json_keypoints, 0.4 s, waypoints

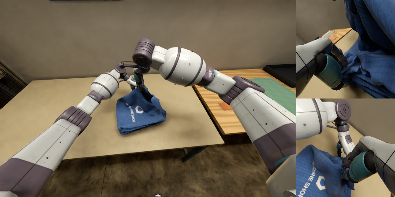R 648 3 255, -20 -2 -98, 97 12 -21, 0, tips 21 44 154, 30 63 155, 4 64 155. L 767 1 74, -10 -27 -96, 34 90 -29, 30, tips 21 -33 153, 30 -82 155, 6 -83 155. Base. Head -5 48. Camera 178 -7 672, 67 -6 -74, -9 -100 0
{"right": {"points": [672.8, 5.8, 372.7, 638.6, 1.7, 257.4, 658.0, 4.0, 253.3], "thumb": [21.2, 44.0, 154.5], "index": [30.1, 63.4, 155.2], "middle": [3.7, 63.6, 155.0]}, "left": {"points": [779.4, 33.5, 188.7, 775.8, 23.2, 66.7, 759.0, -21.3, 81.1], "thumb": [21.4, -32.7, 153.2], "index": [30.0, -82.4, 154.8], "middle": [6.1, -83.3, 154.6]}, "base": [0.0, 0.0, 0.000], "head": [-0.087, 0.837]}

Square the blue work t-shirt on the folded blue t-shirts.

{"right": {"points": [672.8, 5.9, 372.8, 638.6, 1.7, 257.4, 658.1, 4.1, 253.3], "thumb": [25.6, 82.2, 137.9], "index": [27.7, 38.2, 143.7], "middle": [6.3, 51.7, 148.5]}, "left": {"points": [778.1, 30.2, 189.9, 772.2, 13.6, 69.8, 760.0, -18.6, 80.3], "thumb": [21.5, -38.7, 153.2], "index": [30.0, -72.6, 155.0], "middle": [6.2, -75.2, 154.7]}, "base": [0.1, 0.0, 0.000]}
